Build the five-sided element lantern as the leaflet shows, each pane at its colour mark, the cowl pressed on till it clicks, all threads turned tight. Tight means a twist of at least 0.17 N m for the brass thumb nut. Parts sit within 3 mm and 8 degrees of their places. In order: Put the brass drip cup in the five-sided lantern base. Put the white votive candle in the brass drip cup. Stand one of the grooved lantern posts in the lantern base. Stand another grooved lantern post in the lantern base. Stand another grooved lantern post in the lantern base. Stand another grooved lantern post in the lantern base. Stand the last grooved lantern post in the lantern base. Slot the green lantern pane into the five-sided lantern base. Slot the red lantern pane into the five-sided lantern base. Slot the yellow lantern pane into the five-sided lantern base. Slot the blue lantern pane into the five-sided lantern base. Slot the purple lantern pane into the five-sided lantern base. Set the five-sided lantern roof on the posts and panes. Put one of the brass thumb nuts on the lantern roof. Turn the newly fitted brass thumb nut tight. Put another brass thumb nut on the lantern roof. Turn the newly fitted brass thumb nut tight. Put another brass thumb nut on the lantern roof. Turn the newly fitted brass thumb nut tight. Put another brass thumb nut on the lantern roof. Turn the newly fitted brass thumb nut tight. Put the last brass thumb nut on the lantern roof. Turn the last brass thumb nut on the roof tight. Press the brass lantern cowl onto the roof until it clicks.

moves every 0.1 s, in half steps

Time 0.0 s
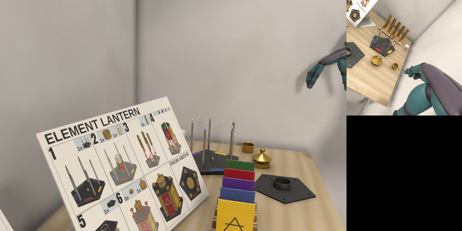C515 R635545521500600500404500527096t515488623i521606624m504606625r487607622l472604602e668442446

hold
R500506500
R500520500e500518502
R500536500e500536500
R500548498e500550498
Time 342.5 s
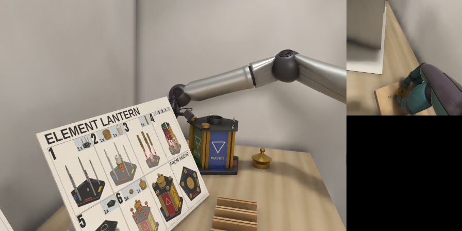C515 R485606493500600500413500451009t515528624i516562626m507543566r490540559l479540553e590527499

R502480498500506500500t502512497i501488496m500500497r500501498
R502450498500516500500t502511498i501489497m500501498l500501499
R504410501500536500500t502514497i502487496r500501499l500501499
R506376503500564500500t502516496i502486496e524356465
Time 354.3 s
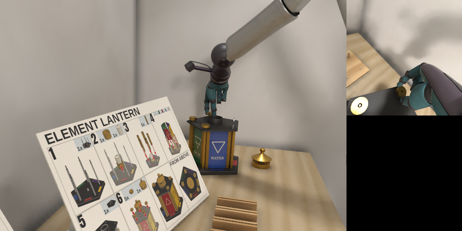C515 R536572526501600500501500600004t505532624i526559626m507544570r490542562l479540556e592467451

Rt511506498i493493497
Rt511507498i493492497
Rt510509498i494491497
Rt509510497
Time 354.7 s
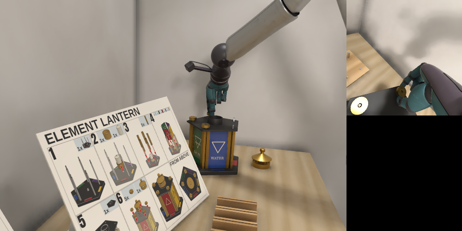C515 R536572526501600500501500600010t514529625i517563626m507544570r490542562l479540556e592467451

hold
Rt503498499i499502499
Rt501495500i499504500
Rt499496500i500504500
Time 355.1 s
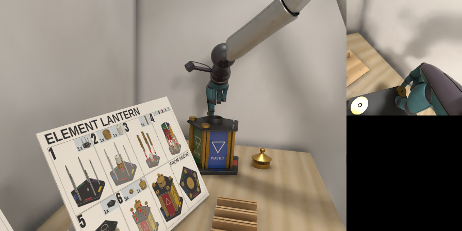C515 R536572526501600500501500600014t517525624i515566626m507544570r490542562l479540556e592467451

Rt493498500i506501500
Rt487503500i512498500
Rt485507500i514494500
Rt490508500i510493500
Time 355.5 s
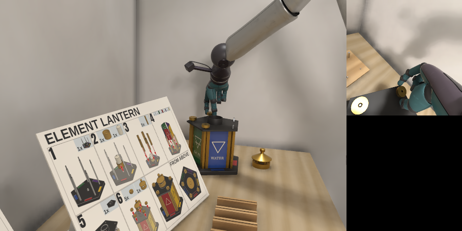C515 R536572526501600500501500600010t502528625i529563626m507544570r490542562l479540556e592467451

Rt498508499i502492499
Rt505510499i496490498
Rt508510499i494489497
Rt509505500i495492498
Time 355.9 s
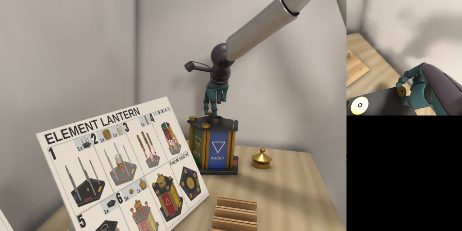C515 R536572526501600500501500600001t502535624i529557626m507544570r490542562l479540556e592467451

Ri495493498
Rt509505499i494493497
Rt509505499i493493497
Rt510506498i493493497
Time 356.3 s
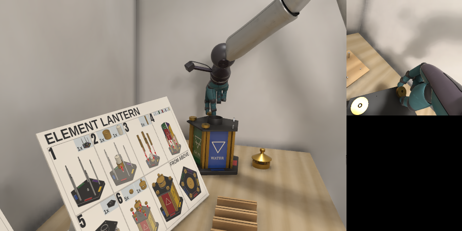C515 R536572526501600500501500600006t506531625i524560627m507544570r490542562l479540556e592467451

Rt511507498i494492497
Rt511508497i495491496
Ri496490497
Rt507510497
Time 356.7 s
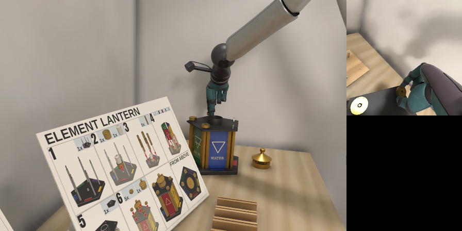C515 R536572526501600500501500600010t515528624i517563627m507544570r490542562l479540556e592467451

Rt503499500i498500500
Rt502496500i499503500
Ri499504499
Rt496497499i503503499
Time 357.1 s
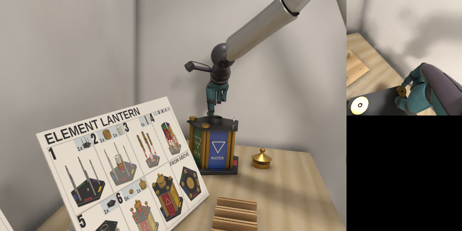C515 R536572526501600500501500600015t517525624i515566626m507544570r490542562l479540556e592467451

Rt489501500i510500500
Rt485505500i514495500
Rt487507500i513493500
Rt495508500i505492500
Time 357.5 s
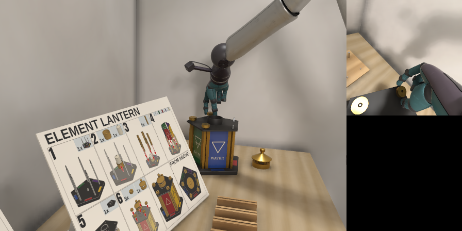C515 R536572526501600500501500600008t500530624i531561626m507544570r490542562l479540556e592467451

Rt503509500i498491499
Rt507511499i493489497
Rt509506500
Rt508505499i495493497
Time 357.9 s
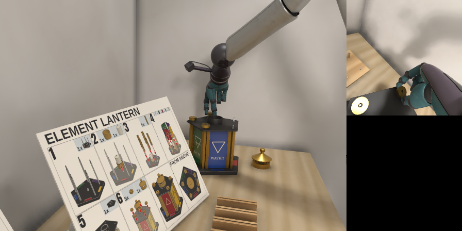C515 R536572526501600500501500600002t503534625i528557626m507544570r490542562l479540556e592467451

Rt509505499i495493497
Rt509506498i494493497
Rt510506498i494493497
Rt510507498i493492497
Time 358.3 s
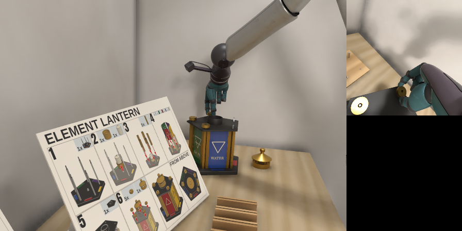C515 R536572526501600500501500600007t508531624i523561626m507544570r490542562l479540556e592467451

Rt510508498i494491497
Rt510509497i495491497
Ri497490497
Rt504500499i497500499
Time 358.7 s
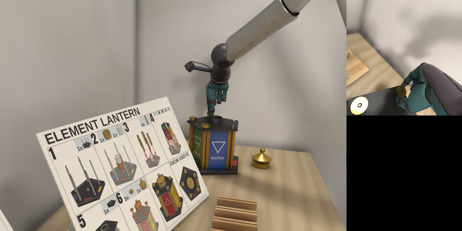C515 R536572526501600500501500600010t516528624i516563626m507544570r490542562l479540556e592467451

Rt502498500i499502500
Rt501496500i499504500
Rt498497500i501503500
Rt492499500i508501500
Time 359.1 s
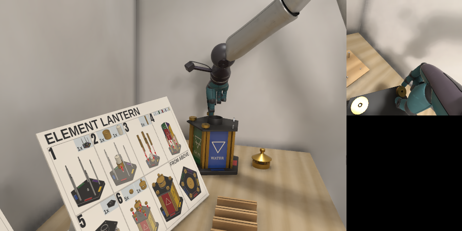C515 R536572526501600500501500600015t516525624i515566626m507544570r490542562l479540556e592467451

R502500500t486503500i513497500
Rt486507500i514493500
Rt491508499i508492499
Rt499509500i500492499
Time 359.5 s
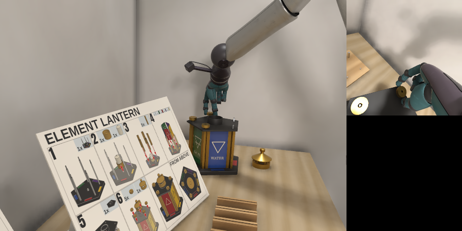C515 R536572526501600500501500600007t500530624i531560626m507544570r490542562l479540556e592467451

Rt506510500i495490498
Rt508510499i494490497
Rt509505500i495493498
Rt509505499
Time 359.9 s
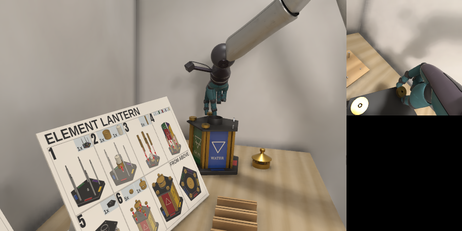C515 R536572526501600500501500600002t503534625i528557626m507544570r490542562l479540556e592467451

Rt510505499i495493497
Rt510505498i494493497
Rt511506498i493493497
Rt511507498i493492497
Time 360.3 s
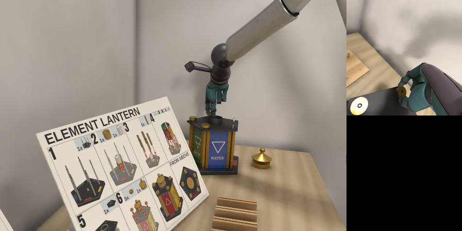C515 R536572526501600500501500600008t508530625i522561627m507544570r490542562l479540556e592467451

Rt510509497i494491496
Rt509510497i496490497
Ri498490497
Rt503499500i498501500
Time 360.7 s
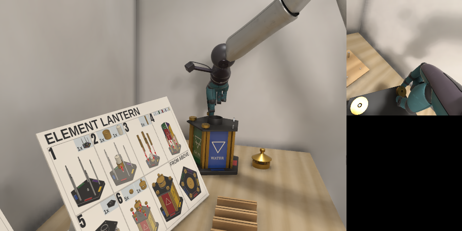C515 R536572526501600500501500600010t515528625i515563626m507544570r490542562l479540556e592467451

Rt502496500i499504500
Rt501496500
Rt495498500i505502500
Rt488502500i511499500
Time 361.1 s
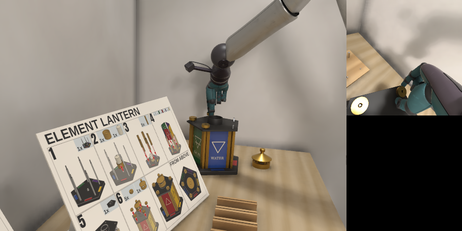C515 R536572526501600500501500600016t513524625i518566626m507544570r490542562l479540556e592467451

Rt485506500i515495500
Rt489508499i511493499
Rt496508500i503492499
Rt504509499i497491498
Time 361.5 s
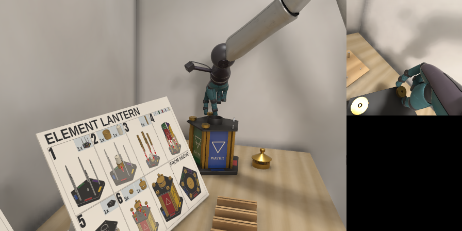C515 R536572526501600500501500600003t501533624i530558626m507544570r490542562l479540556e592467451

Rt508510499i494490498
Rt509506500i495492498
Rt508505500i495493498
Rt509505499i495493497
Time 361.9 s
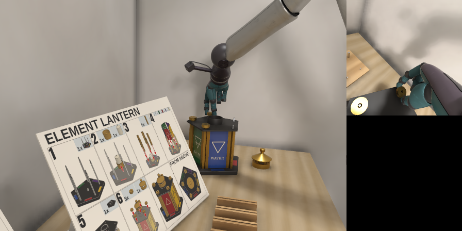C515 R536572526501600500501500600003t504533625i528558626m507544570r490542562l479540556e592467451

Rt509506498i494493497
Rt510506498i493493497
Rt511507498i493493497
Rt511508498i494492497
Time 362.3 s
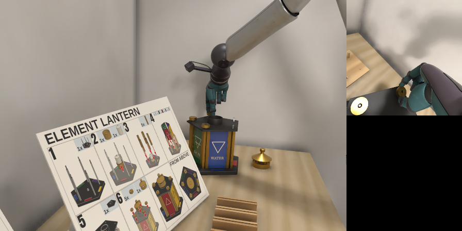C515 R536572526501600500501500600009t510529625i520562627m507544570r490542562l479540556e592467451

Rt510510497i496491497
Ri498490497
Rt503500499i498500499
Rt502497500i499503500
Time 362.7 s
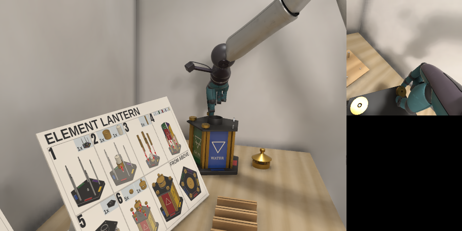C515 R536572526501600500501500600012t515527624i515564626m507544570r490542562l479540556e592467451

Rt502496500i499504500
Rt497497500i502503500
Rt490500500i508500500
Rt485504500i513496500
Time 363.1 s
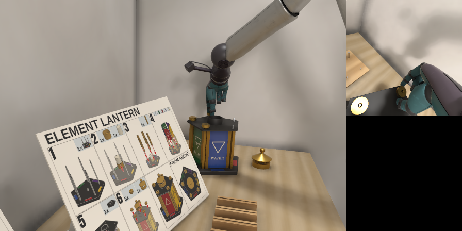C515 R536572526501600500501500600015t510525625i521566626m507544570r490542562l479540556e592467451

Rt486507500i513493500
Rt493508499i507493499
Rt502509499i500491498
Rt508510499i495490498
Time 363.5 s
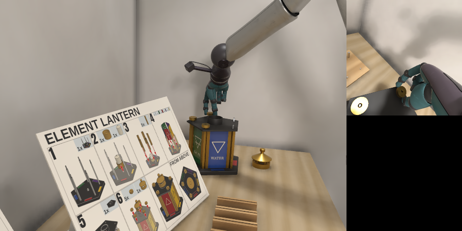C515 R536572526501600500501500600002t502534624i530557625m507544570r490542562l479540556e592467451

Rt508509499i494490498
Rt508506500i494493498
Rt509505499
Rt510505499i495493497
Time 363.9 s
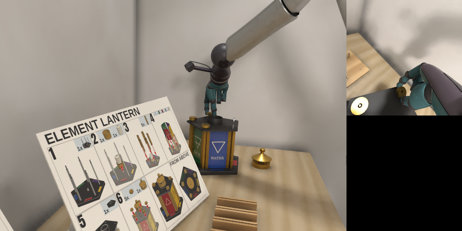C515 R536572526501600500501500600003t504533624i527558626m507544570r490542562l479540556e592467451

R502500498t510506498i494493496
Rt510507498i493493497
Rt511508498i494492497
Rt510509497i495491497
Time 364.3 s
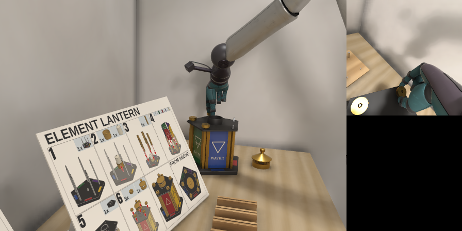C515 R536572526501600500501500600009t510529625i520562626m507544570r490542562l479540556e592467451

Rt509510497i496490497
hold
Rt503498500i499502500
Rt502495500i500504500
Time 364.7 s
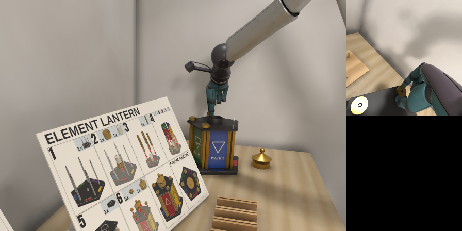C515 R536572526501600500501500600012t516527624i515564626m507544570r490542562l479540556e592467451

Rt500496500i501504500
Rt493498500i506502500
Rt487503500i512498500
Rt485507500i514494500
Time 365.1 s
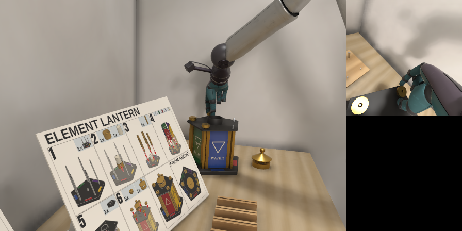C515 R536572526501600500501500600014t507526625i525565627m507544570r490542562l479540556e592467451

Rt490508499i509492499
Rt498508500i502492499
Rt505509499i496490498
Rt508510499i494490497
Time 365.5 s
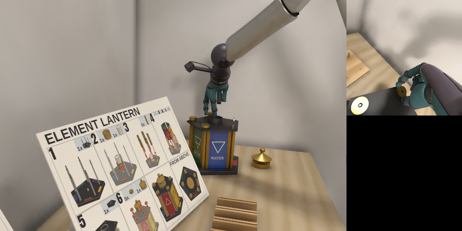C515 R536572526501600500501500600002t502534624i530557626m507544570r490542562l479540556e592467451

Rt508506500i494492498
Rt508505500i495493498
Rt509505499i495493497
Rt510506498i495493497
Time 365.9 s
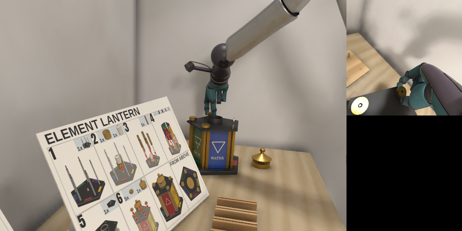C515 R536572526501600500501500600004t505532625i526559626m507544570r490542562l479540556e592467451

Rt510506498i493493497
Rt511507498i493492497
Rt511508498i494491497
Ri496490497
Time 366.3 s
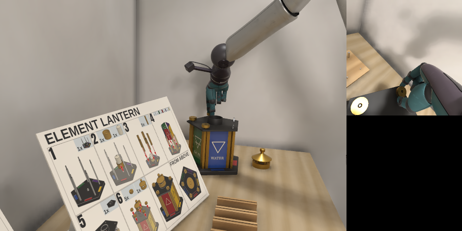C515 R536572526501600500501500600010t513528625i518562627m507544570r490542562l479540556e592467451

Rt508511497
Rt503499499i498501499
Rt502496499i499504499
Rt501496499
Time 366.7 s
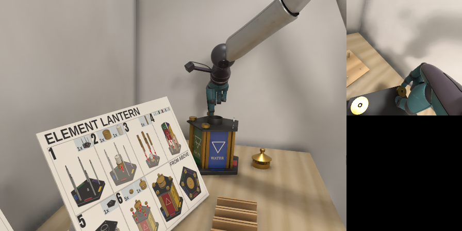C515 R536572526501600500501500600013t517527624i515565626m507544570r490542562l479540556e592467451

Rt496497500i504502500
Rt489501500i510499500
Rt485505500i514495500
Rt487508500i512493500
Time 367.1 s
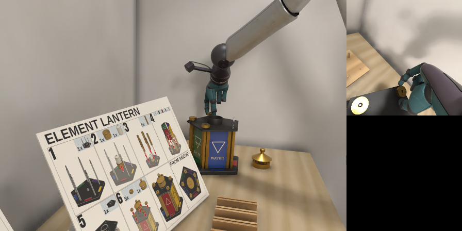C515 R536572526501600500501500600012t504527624i528563626m507544570r490542562l479540556e592467451

Rt494508500i504493500
Rt502509500i497491499
Rt508510499i494489497
Rt509506500i495492498
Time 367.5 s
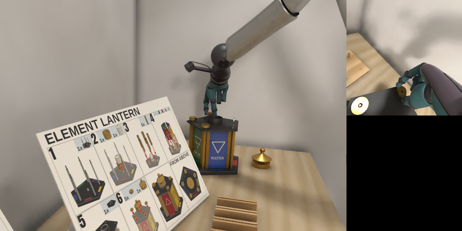C515 R536572526501600500501500600001t502535624i529557626m507544570r490542562l479540556e592467451

Ri495493498
Rt509505499
Rt509505499i494493497
Rt510506498i494493497
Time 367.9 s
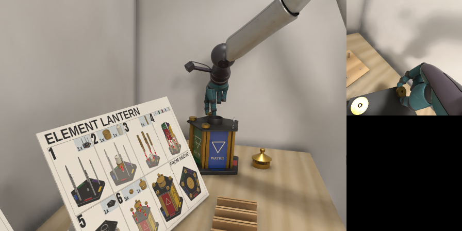C515 R536572526501600500501500600005t506532625i525560627m507544570r490542562l479540556e592467451

Rt511507498i493493497
Rt511508497i494492496
Rt510509497i495491496
Rt508510497i497490497
